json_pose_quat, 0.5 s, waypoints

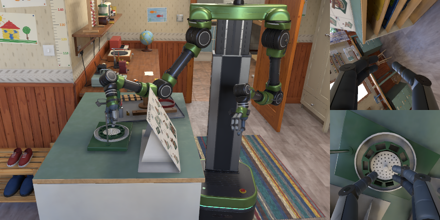R 489 -674 92, 3 -7 -100, -82 -57 2, 32, tips 0 -25 146, 12 24 147, -12 23 147. L 412 -2 56, 78 -27 -57, -36 54 -76, 30, tips 0 24 145, 12 -23 146, -12 -23 146. Base. Camera 1895 -240 790, -91 -10 -39, -11 99 2
{"right": {"position": [0.489, -0.674, 0.092], "rotation": [0.024, 0.886, -0.462, 0.028], "gripper": 0.032, "thumb": [0.000, -0.025, 0.146], "index": [0.012, 0.024, 0.147], "middle": [-0.012, 0.023, 0.147]}, "left": {"position": [0.412, -0.002, 0.056], "rotation": [0.339, -0.358, 0.810, -0.317], "gripper": 0.030, "thumb": [0.000, 0.024, 0.145], "index": [0.012, -0.023, 0.146], "middle": [-0.012, -0.023, 0.146]}, "base": [0.000, 0.000, 0.000]}

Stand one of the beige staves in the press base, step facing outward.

{"right": {"position": [0.509, -0.686, 0.151], "rotation": [0.085, 0.799, -0.533, 0.265], "middle": [-0.012, 0.024, 0.147]}, "left": {"position": [0.574, -0.061, 0.184], "rotation": [0.298, -0.110, 0.861, -0.397], "thumb": [0.000, 0.025, 0.145]}}
